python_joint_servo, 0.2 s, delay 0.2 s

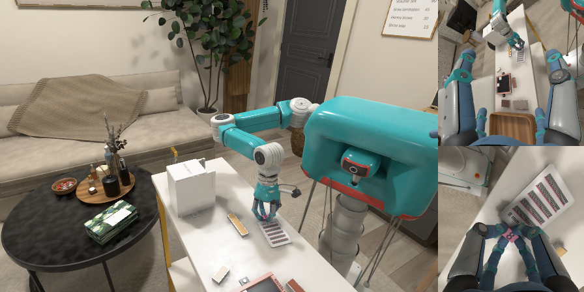R joints 70 52 -59 116 -98 89 -77, 422 -154 16, 7 13 -99, 89 -46 0, 18, tips 0 -16 122, 11 0 123, 0 16 123, -13 0 124. L joints 70 65 -7 109 -60 89 -100, 388 195 349, 16 -77 -61, -98 -17 -5, 126, tips 0 73 123, 73 0 123, 0 -73 123, -73 0 123. Torso joints 364. Base. Camera 964 146 599, -64 -60 -48, -69 72 1
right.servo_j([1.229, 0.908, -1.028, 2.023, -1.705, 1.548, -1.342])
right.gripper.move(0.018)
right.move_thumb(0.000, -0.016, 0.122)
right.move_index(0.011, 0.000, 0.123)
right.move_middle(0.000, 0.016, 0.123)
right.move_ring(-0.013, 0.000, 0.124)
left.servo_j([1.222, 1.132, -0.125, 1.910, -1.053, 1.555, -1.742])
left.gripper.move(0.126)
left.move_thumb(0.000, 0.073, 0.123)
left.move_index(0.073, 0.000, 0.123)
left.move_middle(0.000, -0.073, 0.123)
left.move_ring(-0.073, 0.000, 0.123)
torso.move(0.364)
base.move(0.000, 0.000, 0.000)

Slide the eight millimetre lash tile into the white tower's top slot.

right.servo_j([1.243, 0.936, -1.002, 2.048, -1.673, 1.572, -1.249])
right.gripper.move(0.003)
right.move_thumb(0.000, 0.009, 0.104)
right.move_index(-0.025, 0.000, 0.091)
right.move_middle(0.000, -0.020, 0.094)
right.move_ring(0.024, 0.000, 0.091)
